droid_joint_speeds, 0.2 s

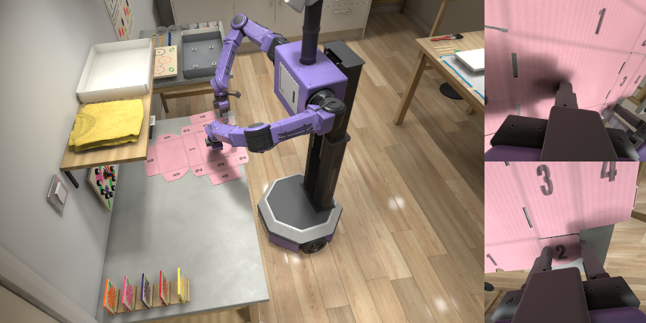R joints 116 74 36 128 -81 -69 72, 362 -282 15, 0 8 -100, 1 -100 -8, 53. L joints 95 11 58 89 -62 -40 78, 465 -85 16, 1 -44 -90, 1 -90 44, 0. Torso joints 746. Base. Camera 616 1045 1150, -16 -65 -74, -95 30 -6

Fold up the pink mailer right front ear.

[0.10, 0.04, 0.01, 0.06, 0.10, -0.12, 0.04, 0.45, 0.00, 0.01, 0.00, 0.01, 0.00, 0.00, 0.00, 1.00, 0.000, 0.000, 0.000, 0.00]
